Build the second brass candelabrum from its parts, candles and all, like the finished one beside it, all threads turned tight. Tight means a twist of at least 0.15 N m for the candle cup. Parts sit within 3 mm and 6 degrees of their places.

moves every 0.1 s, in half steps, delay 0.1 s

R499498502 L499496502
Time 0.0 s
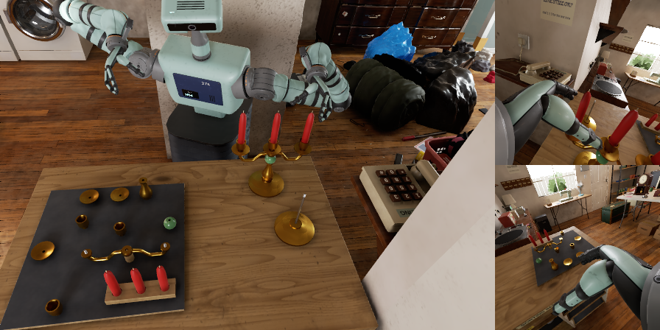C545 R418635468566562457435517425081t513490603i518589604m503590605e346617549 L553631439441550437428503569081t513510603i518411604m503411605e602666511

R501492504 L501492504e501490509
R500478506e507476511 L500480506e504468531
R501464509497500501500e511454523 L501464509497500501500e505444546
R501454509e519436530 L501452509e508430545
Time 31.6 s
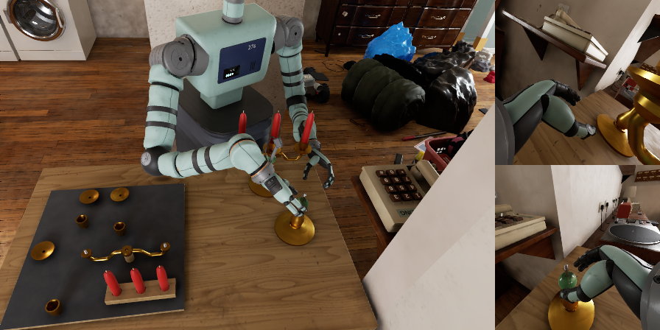C545 R545663381569570519526501404047t513509604i517569605m504569605e444666415 L567682417460530413409500542052t513493605i518428605m504428605e567690536

R398492478500506500500
R395500479499508502500e418494525
R397504480499508502500
R398506478502508501500
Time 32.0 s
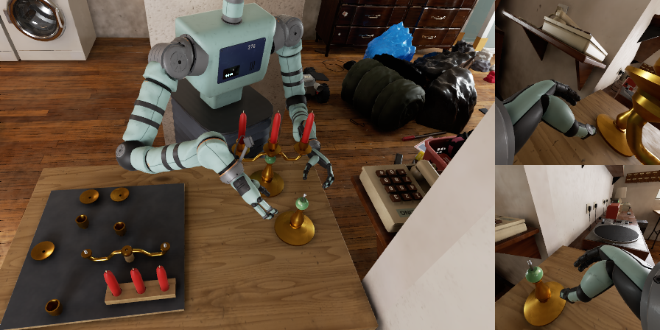C545 R523661376569570515521500402047t513509604i517569605m504569605e426664418 L567682417460530413409500542052t513493605i518428605m504428605e567690536

R398506478502508501500
R398506478499510502500
R398504478499510502500e438488545
R397504480499508502500e447490545
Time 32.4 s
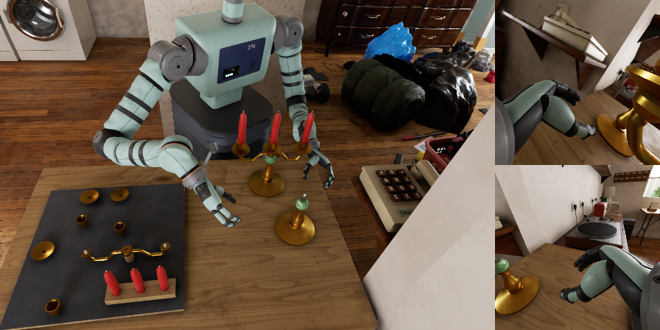C545 R500663370570571511515501401047t513509604i517569605m504569605e409660427 L567682417460530413409500542052t513493605i518428605m504428605e567690536

R397506480499508502500
R398506478499510502500
R398504478499510502500
R398504478499508502500e470494538
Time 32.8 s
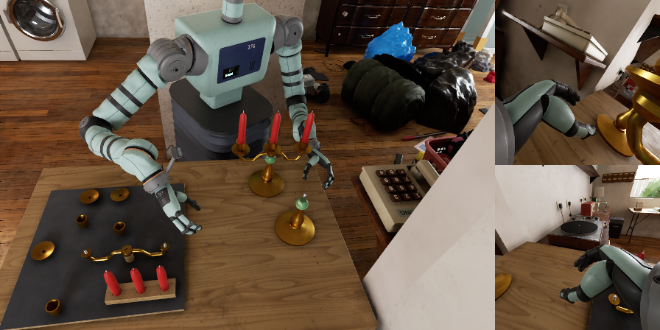C545 R477665364570571507508501400047t513509604i517569605m504569605e397658437 L567682417460530413409500542052t513493605i518428605m504428605e567690536

R398504478499508502500
R400506478499510502500
R398506478499510502500
R398506478499508502500
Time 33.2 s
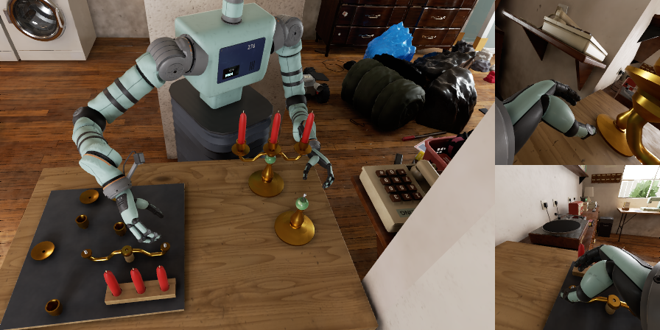C545 R454667359570572502502501400047t513509604i517569605m504569605e391656445 L567682417460530413409500542052t513493605i518428605m504428605e567690536

R401510479499508502500e495504513
R411518482499508502500
R447530488500506500500
R483536494
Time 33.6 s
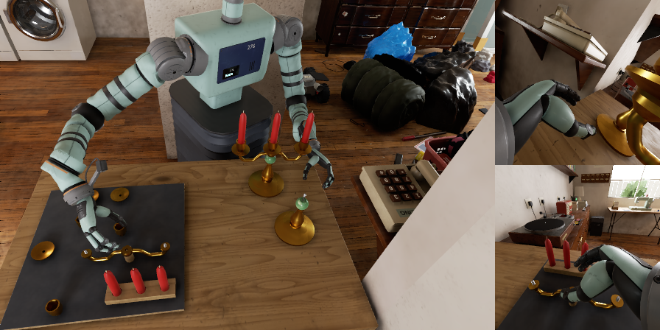C545 R433670353569572497496500400047t513509604i517569605m504569605e389656448 L567682417460530413409500542052t513493605i518428605m504428605e567690536

R498524499499502502500
hold
hold
hold
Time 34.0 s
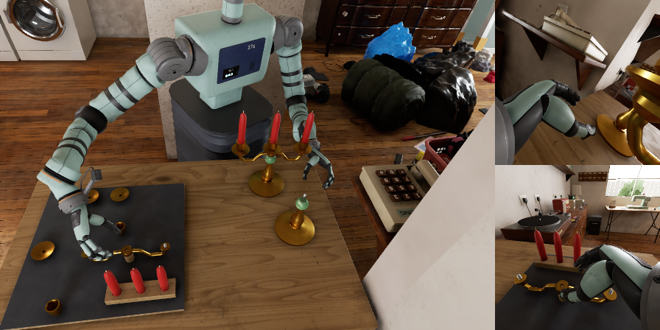C545 R430676352569572496494500400047t513509604i517569605m504569605e390658449 L567682417460530413409500542052t513493605i518428605m504428605e567690536

R511512504t500503500i500497500m500497500
R520528505498502499500t500504500i500498500m500499500
R522532503t500508500i500495500m500498500
R520530503t500501500i500499500
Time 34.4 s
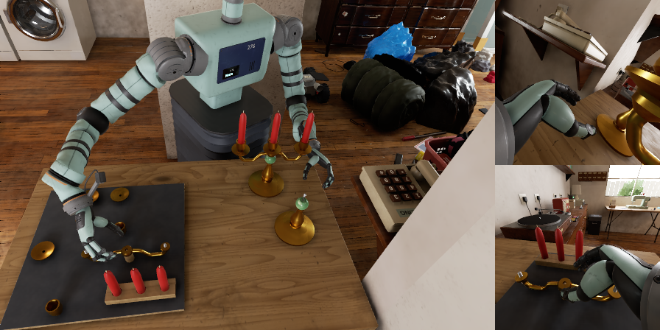C545 R432679352569572496494500400044t513511604i517567605m504568605e392660449 L567682417460530413409500542052t513493605i518428605m504428605e567690536

R516526503t500505500i500496500m500497500
R512518502t500498500i501500500m500498500
R506508502m500499500
Ri500501500
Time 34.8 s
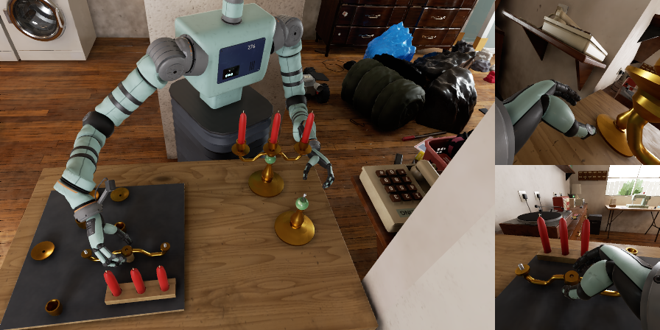C545 R436685352569572495494500400037t513515604i517564605m504566605e394664450 L567682417460530413409500542052t513493605i518428605m504428605e567690536

hold
hold
Rt500505500i500495500m500495500
hold
Rt500505500i500495500m500495500
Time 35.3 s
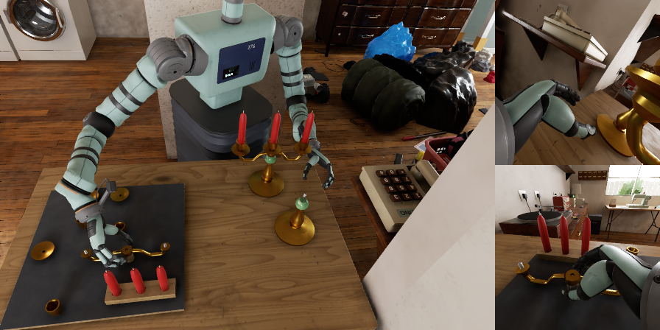C545 R436686352569572495494500400036t513515604i518563605m504564605e394664450 L567682417460530413409500542052t513493605i518428605m504428605e567690536

Rt500504500i500494500m500495500
Rt500504500i500495500m500495500
Rt500504500i500494500m500495500
Rt500504500i500494500m500495500
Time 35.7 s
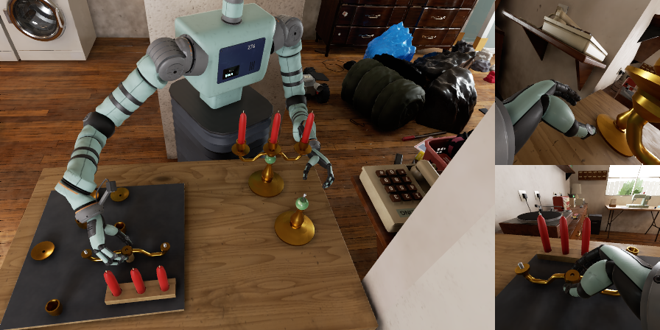C545 R436686352569572495494500400025t513519605i518557606m504557605e394664450 L567682417460530413409500542052t513493605i518428605m504428605e567690536

Rt500499500i500499500m500495500
Rm500495500
Rt500502500i500496499m500499500
Rt501512498i500491498m500499499
Rt501520495i499487496m500496498
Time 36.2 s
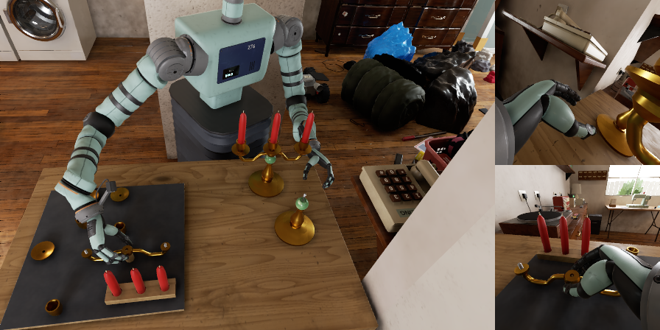C545 R436686352569572495493500400023t513519605i518555606m504553606e394664450 L567682417460530413409500542052t513493605i518428605m504428605e567690536

Rt502522493i499486495m500494497
Ri499485495
hold
Rt502520494i499484495m500494498
Rt502521494
Ri499483494
Rt503522493
R501490503m501493497
R501478503t503523493
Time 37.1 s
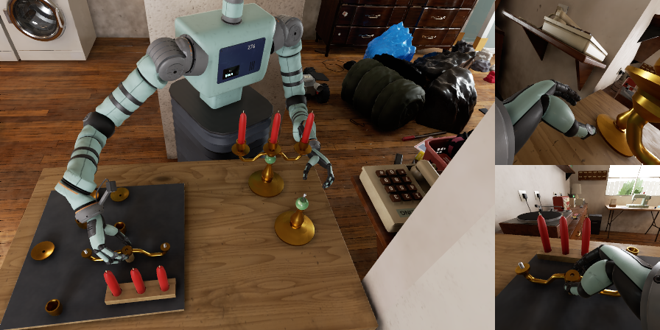C545 R436686352569572495494500400020t512521605i517554606m503553605e394664450 L567682417460530413409500542052t513493605i518428605m504428605e567690536

R501460503
R501444504
R520438503500498500500
R557446500500496500500e503484473
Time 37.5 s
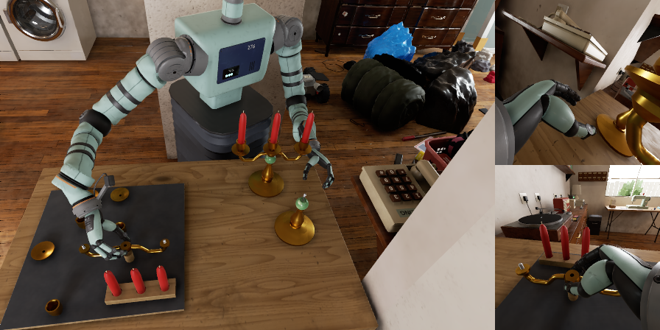C545 R436679352569572495493500400020t512521605i517554606m504553605e392661449 L567682417460530413409500542052t513493605i518428605m504428605e567690536

R587456500500496500500
R597462499500494500500
R599464500500494500500
R599464500500494500500
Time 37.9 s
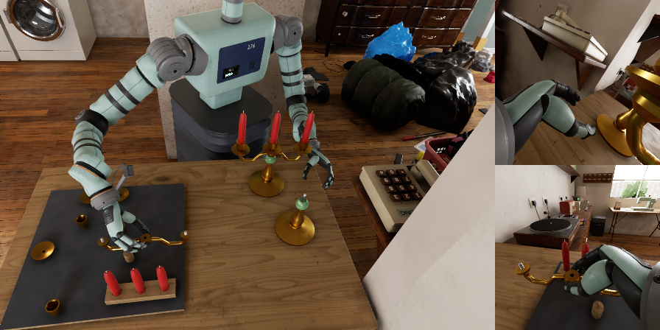C545 R453670352569572498497500400020t512521605i517554606m504553605e394657442 L567682417460530413409500542052t513493605i518428605m504428605e567690536

R599464500501494498500e537496447
R599464502501494498500
R601464503498494499500
R601466501498494499500
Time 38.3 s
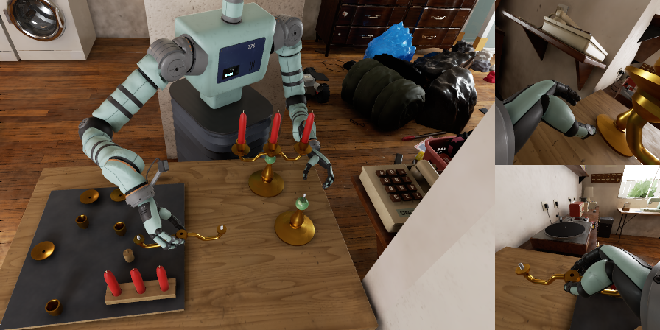C545 R475663352569572501501501400020t512521605i517554606m504553605e401656430 L567682417460530413409500542052t513493605i518428605m504428605e567690536

R599466502500494500500
R599466506500494500500e564496448
R600466511501494498500e569500454
R599468515501494498500e572498457
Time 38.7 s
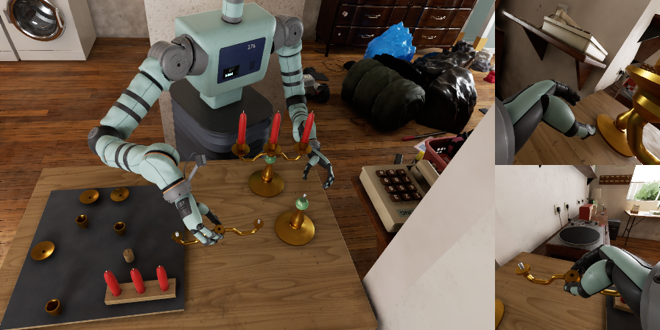C545 R497657352569573504505501400020t512521605i517554606m504553605e413654418 L567682417460530413409500542052t513493605i518428605m504428605e567690536

R598470523500492500500
R597472531498492499500
R594476540498494499500
R588478553500494500500
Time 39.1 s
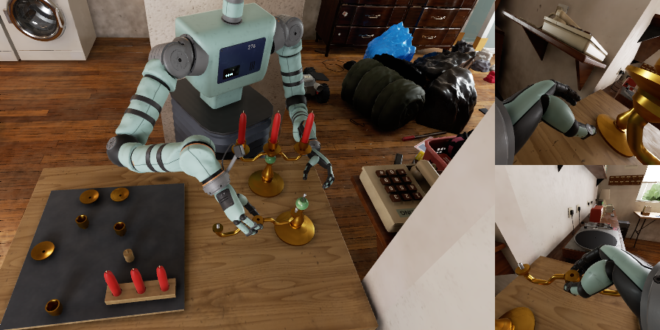C545 R519652356568572508511501401020t512521605i517554606m504553605e428653410 L567682417460530413409500542052t513493605i518428605m504428605e567690536

R579484565501494498500
R569490576501494498500
R564496579500494500500
R561502576500494500500
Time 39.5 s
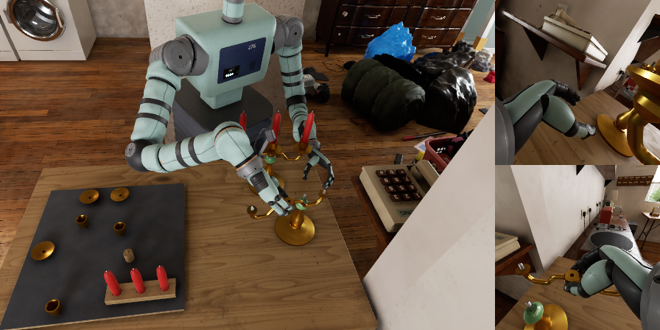C545 R537649370568572511515501401020t512521605i517554606m504553605e441654408 L567682417460530413409500542052t513493605i518428605m504428605e567690536

R551510560
R536520536500498500500
R521518518
R508508507
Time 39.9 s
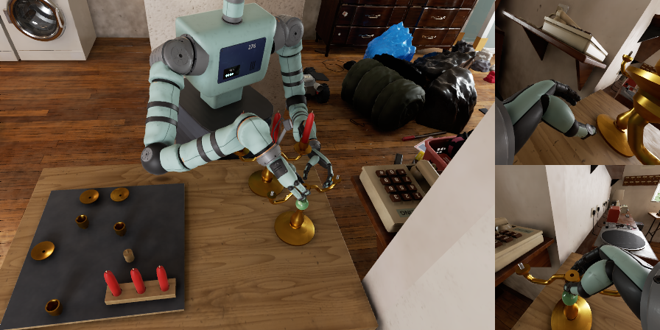C545 R548652382568573512517501401020t512521605i517554606m504553605e449657409 L567682417460530413409500542052t513493605i518428605m504428605e567690536

hold
hold
hold
R497496501503498499500
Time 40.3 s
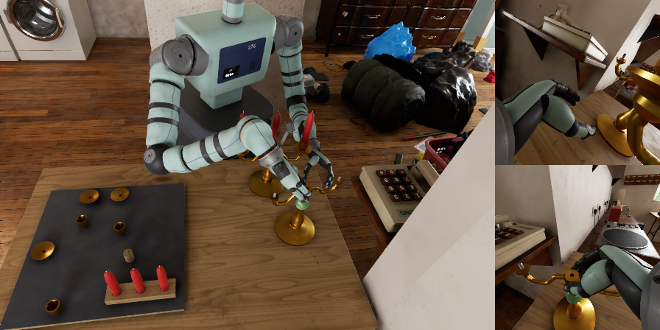C545 R549654382568572513517501402020t512521605i517554606m504553605e450658409 L567682417460530413409500542052t513493605i518428605m504428605e567690536

R496500499503500497500
R494502498503500497500
R497502501
R499502502
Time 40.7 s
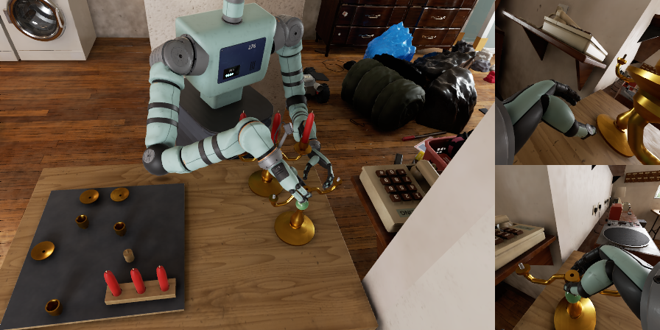C545 R549655382569571515518503402020t512521605i517554606m504553605e449659410 L567682417460530413409500542052t513493605i518428605m504428605e567690536

R499504502
R499506504
R499506504
R499506502
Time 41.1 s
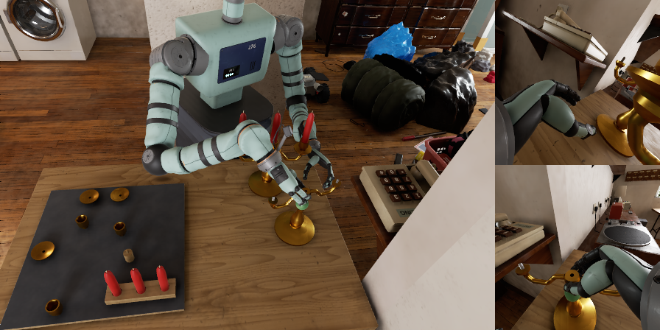C545 R549657382569571515518503402020t512521605i517554606m504553605e449660410 L567682417460530413409500542052t513493605i518428605m504428605e567690536

R499506502
R499506504
R499506504
R499506502t504523492m500494498
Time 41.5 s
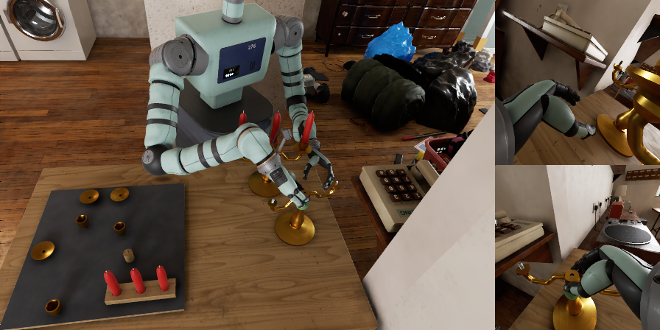C545 R549659382569571515518503402020t512521605i517554606m504553605e448661411 L567682417460530413409500542052t513493605i518428605m504428605e567690536

R499506502
R499506504
R499506504
R499504502
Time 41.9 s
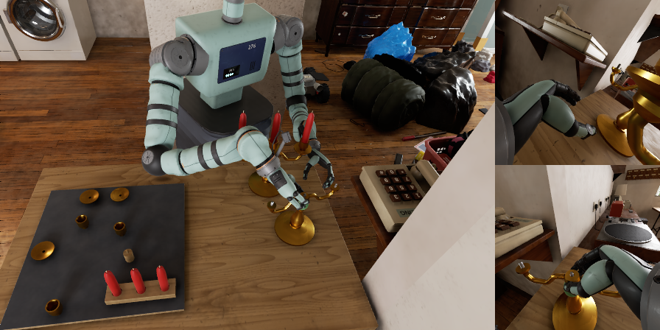C545 R549661382569571515518503402020t513521605i517554606m503553605e448662412 L567682417460530413409500542052t513493605i518428605m504428605e567690536

hold
R499494504
hold
hold
